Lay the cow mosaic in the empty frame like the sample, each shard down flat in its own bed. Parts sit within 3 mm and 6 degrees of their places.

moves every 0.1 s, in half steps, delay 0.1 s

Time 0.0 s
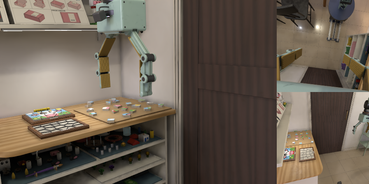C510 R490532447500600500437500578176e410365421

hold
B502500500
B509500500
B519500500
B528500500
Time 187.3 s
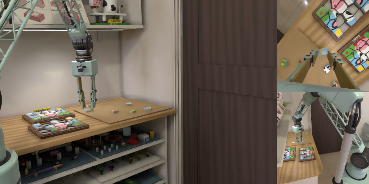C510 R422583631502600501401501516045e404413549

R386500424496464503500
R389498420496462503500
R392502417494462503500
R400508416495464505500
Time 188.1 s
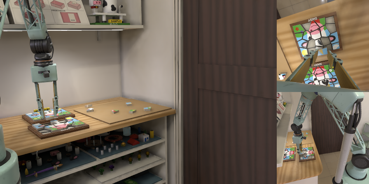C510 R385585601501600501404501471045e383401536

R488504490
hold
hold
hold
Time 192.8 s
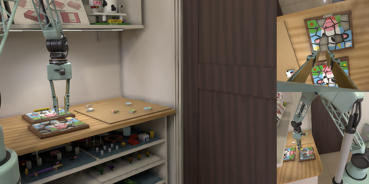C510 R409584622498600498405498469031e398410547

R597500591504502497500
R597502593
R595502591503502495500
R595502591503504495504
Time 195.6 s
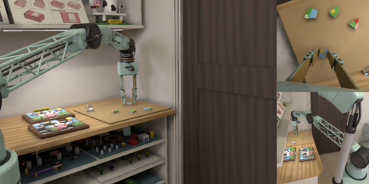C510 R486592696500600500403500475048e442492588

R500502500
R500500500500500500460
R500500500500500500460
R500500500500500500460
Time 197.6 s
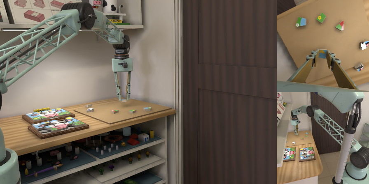C510 R475584685501600501400501490032e433460578

R414496413496532503500
R407494406496536503500
R405496405494538503500
R405498405494536503500
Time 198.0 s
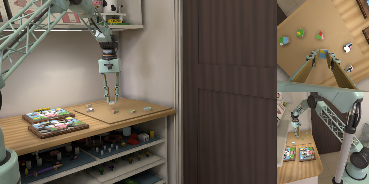C510 R457584667501600503401501515032e422437567

R405498405494536503500
R405496405495538505500
R403496405495538505500
R403498405495538505500
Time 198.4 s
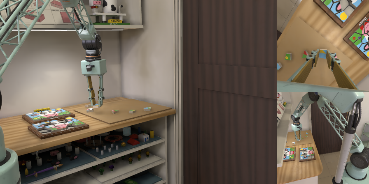C510 R437583646501600503409500542032e411421556

R405498405494538503500
R405500405494536503500
R405504405494536503500
R412508412494534503500
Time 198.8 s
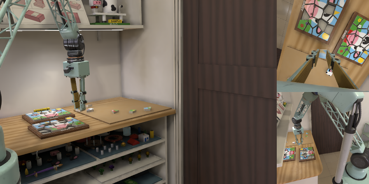C510 R413583623502600503427499568032e400409545

R424512426495530505500
R444514445495522505500
R464512466495514505500
R481506483496508503500
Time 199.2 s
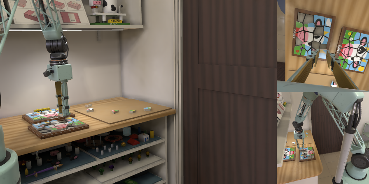C510 R401585611501600502439499579032e393405541

hold
hold
hold
hold
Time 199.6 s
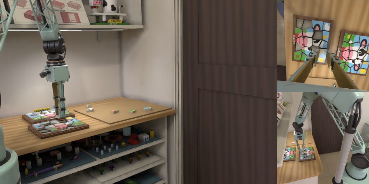C510 R400586610500600500440500580032e393405541

R498510500
R498520500
R500524502
R502518500
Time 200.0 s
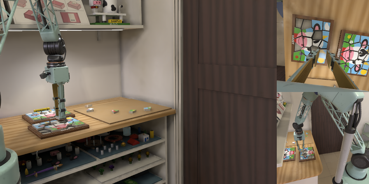C510 R400589610500600500440500580032e393407544

R500516500
R500512500
R500506500
R500502500
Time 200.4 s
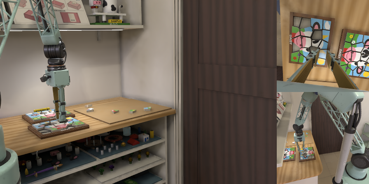C510 R400592610500600500440500580032e393408545

hold
hold
R500502500500500500510
R500502500500500500506
hold
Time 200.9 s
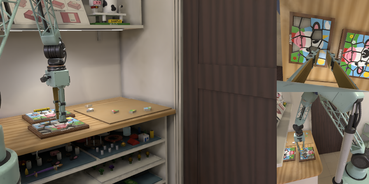C510 R400592610500600500440500580036e393409546

hold
R500490500
R500476500
R509470505500498500500
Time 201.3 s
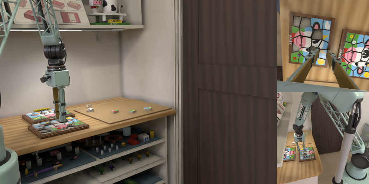C510 R400591610500600500440500580038e393407544

R524476510500496500500
R551484524498494502500
R583482536498490500503
R608486549500488500500
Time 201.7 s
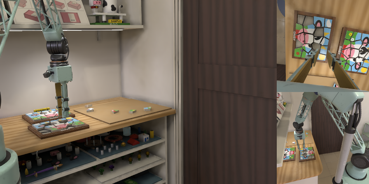C510 R410585615500600500437500577038e399407543

R619494553500486500500
R625500556502484498500
R625502556502484498500
R623500554502486498503
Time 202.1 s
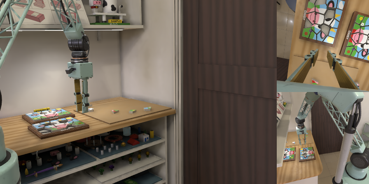C510 R433584624498600499429500571041e414414548

R625502556501486496500
R623500556503486495500
R623500556503484495500
R623504556503484495500
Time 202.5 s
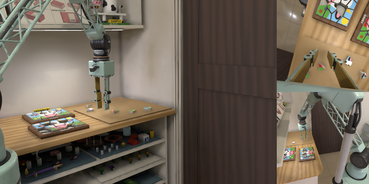C510 R459584636498600499422499563044e428425554

R623508556503486495500
R614512551503488495503
R597516544503488495503
R573516534503490495500
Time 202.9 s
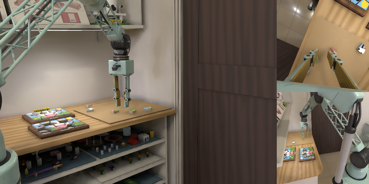C510 R483585647498600498416499554047e442439560

R548512522503494495500
R524506512
R507502505
hold
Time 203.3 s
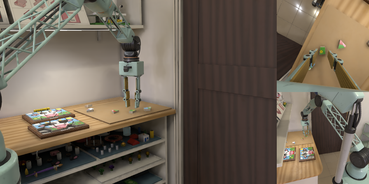C510 R493587651499600499414500551047e446443562

hold
hold
R500512500500502500500
R498524498500504500500
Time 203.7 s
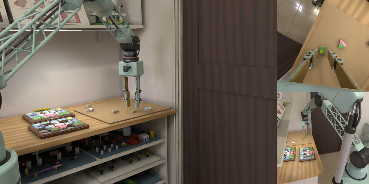C510 R492587652500600500414500551047e445443562

R498528498500504500500
R498520498
R500514500
hold
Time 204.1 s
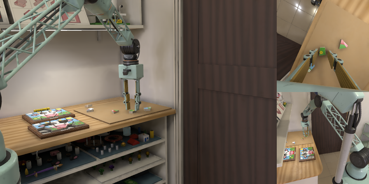C510 R492593651500600500415500553047e446445563

R500502502
R500500500500500500460
R500502500500500500460
R500500500500500500460
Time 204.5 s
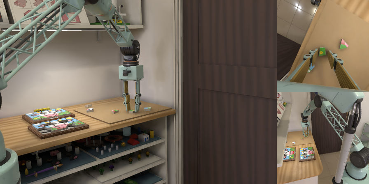C510 R492593651500600500415500553042e446445563

R500500500500500500464
hold
hold
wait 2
R500486500
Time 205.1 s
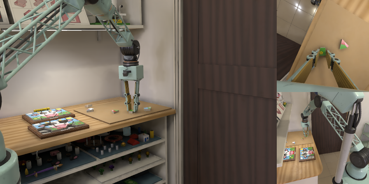C510 R492593651500600500415500553030e446445563

R500474500
R500472500
R500484500
R500492500
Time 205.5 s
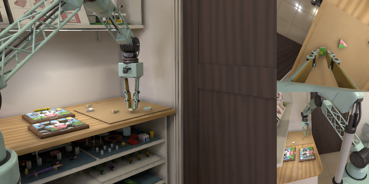C510 R492588651500600500415500553030e445443562

hold
hold
hold
B497500500
B487500500
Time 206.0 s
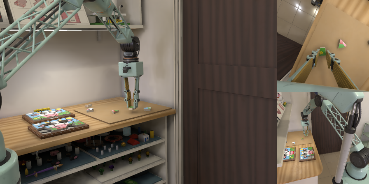C510 R492588651500600500415500553030e445443562

B474500500
B461501500
B451501500
B444500500
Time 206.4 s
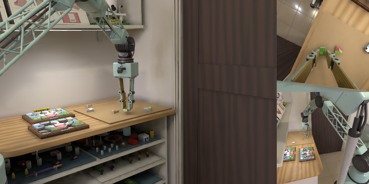C510 R480588642499600499415500553030e433443553

B441500500
R500500500502500500500 B442500501
B447500501
B456501500
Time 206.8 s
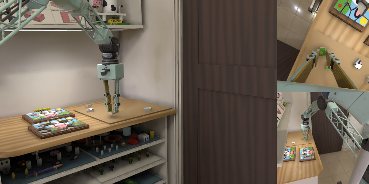C510 R461588627500600500415500553030e414442537

B467500500
B480500500
hold
hold
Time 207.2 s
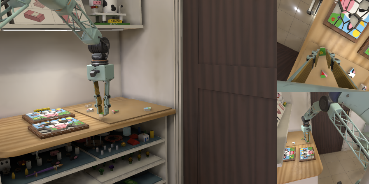C510 R453588621500600501415500553030e406442530

hold
hold
hold
R490496491500490500500
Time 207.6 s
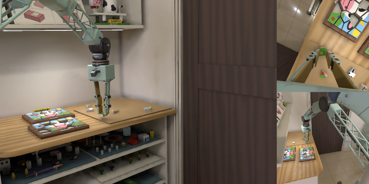C510 R454588621500600500415500553030e407443531

R481490481500476500500
R464480466500458500500
R451478452500442500500
R442484443498432500500
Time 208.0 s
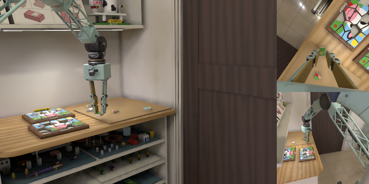C510 R447585614500600501403500526030e402434526

R439492441496428501500
R439498441496426501500
R437498440496426503500
R437498442496426503500
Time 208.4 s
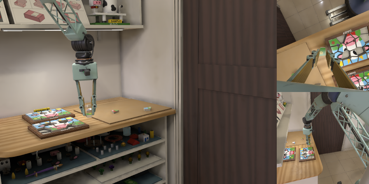C510 R434584602501600502404501472030e395423519

R439498441496426503500
R439496439496426501500
R437496440496426501500
R437498442496426501500
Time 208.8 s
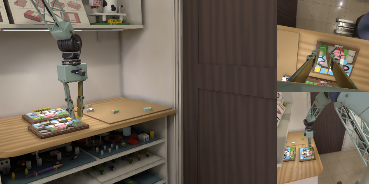C510 R420583589501600501434502425030e387414513

R439498441496426503500
R439498441496426503500
R439500441496426503500
R439506441496428503500
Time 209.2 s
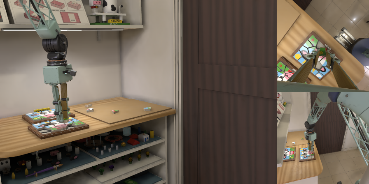C510 R407583576501600501483501401030e380406506

R442510443496430503500
R447510450498438500500
R456510457498448500500
R471508471496464503500
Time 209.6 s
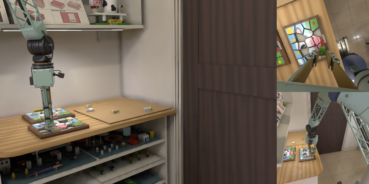C510 R396585565501600501529501404030e374402503

R483504483496478503500
R493502493496490503500
hold
hold
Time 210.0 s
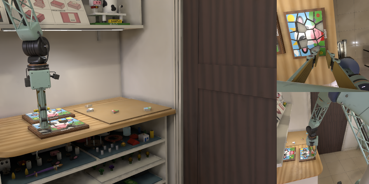C510 R393586563500600499539499408030e373402503

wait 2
R500500500
R500504500
R500514500
R500520500
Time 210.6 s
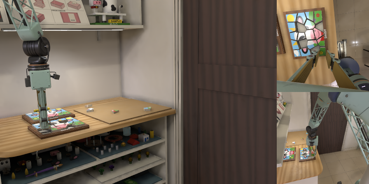C510 R393587563500600500539500408030e374403504

R500522500502500500500
R500518500
R500514500
R500508498
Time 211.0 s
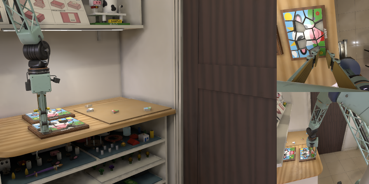C510 R393591563500600500539500408031e375405506

R500504500
hold
hold
hold
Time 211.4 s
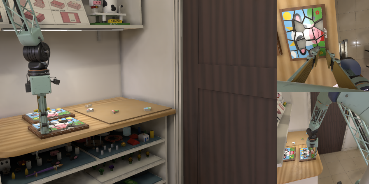C510 R393592563500600500539500408030e375405506

hold
hold
R500502500500500500510
R500502500500500500506
hold
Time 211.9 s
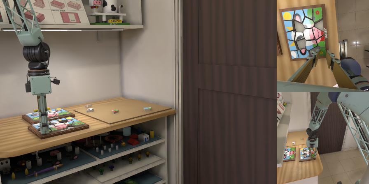C510 R393592563500600500539500408040e375405507

hold
R500490500
R500476500
R503472508
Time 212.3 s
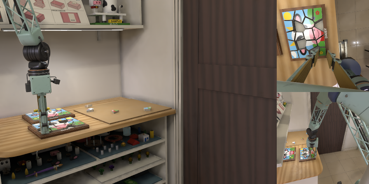C510 R393590563500600500539500408037e374404505

R508484525498496500500
R519494554498494500504
R531496586500490500500
R539496607500488500506
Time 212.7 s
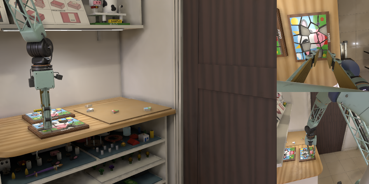C510 R397587574500600500543500410041e376407508

R541500619500486500500
R543502622502486500500
R543502622504486499500
R543502622506486499504
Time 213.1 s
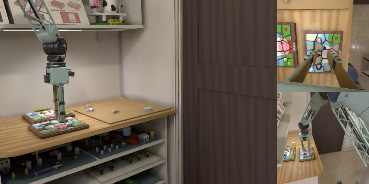C510 R407587602499600498553499415045e380419521

R541502623506484497500
R544504624506484497500
R542502625506486499503
R543504622506486499505
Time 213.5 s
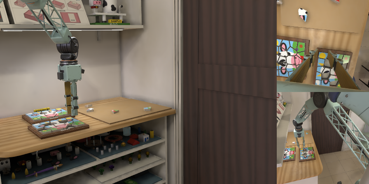C510 R415587625499600498561499421050e385436535

R541504621506486497500
R538504613506488497500
R534506602506488499500
R531506588506490499504
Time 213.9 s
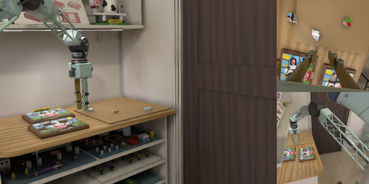C510 R424587651499600497569499428054e390457548

R527508576506492497500
R521508563506492497500
R515506552506494499500
R512506536506496499500
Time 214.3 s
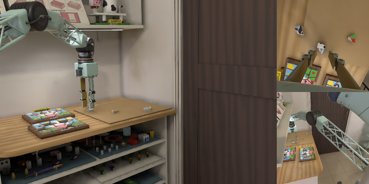C510 R429588663499600498573499431056e392475555

R508502523
R502502514
hold
hold
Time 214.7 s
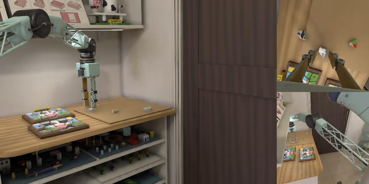C510 R429589666500600500573500432056e393478557

hold
hold
hold
R502500500
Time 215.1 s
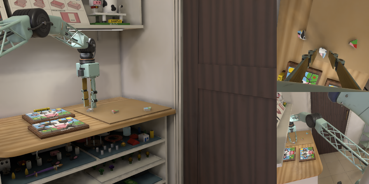C510 R429589666500600500573500432056e393477556

hold
R502500502
hold
R500500500
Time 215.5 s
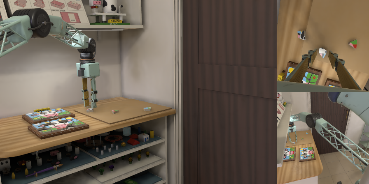C510 R430588666500600500573500432056e393478556

hold
R500504500500498500500
R502510502500496500500
R503516504
